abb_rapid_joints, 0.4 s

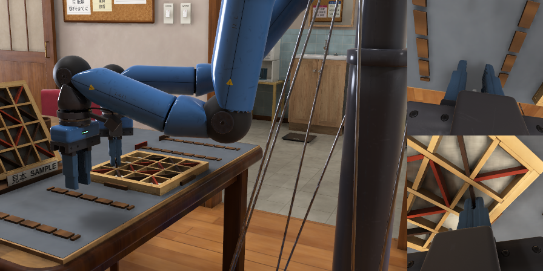R joints -31 29 62 0 -91 -104, 530 57 763, 0 0 -100, 71 71 0, 4. L joints 17 0 109 0 -110 -16, 417 318 802, 0 0 -100, 1 -100 0, 26. Torso joints 652. Base. Camera -249 1004 1120, 46 -86 -23, -88 -47 1
T_ROB_R: MoveAbsJ [-31.2,29.0,62.3,-0.1,-91.4,-103.9], vmax, fine, tool0;
T_ROB_R: g_MoveTo 3.8;
T_ROB_L: MoveAbsJ [16.9,0.5,109.2,0.0,-109.5,-16.5], vmax, fine, tool0;
T_ROB_L: g_MoveTo 26.1;
Set_torso [651.7];
Set_base [0.0,0.0,0.0];

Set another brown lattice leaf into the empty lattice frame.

T_ROB_R: MoveAbsJ [-31.2,29.2,60.0,-0.1,-89.2,-103.9], vmax, fine, tool0;
T_ROB_R: g_MoveTo 0.0;
T_ROB_L: MoveAbsJ [16.9,0.5,109.1,0.0,-109.5,-16.5], vmax, fine, tool0;
Set_base [0.1,-0.1,0.0];
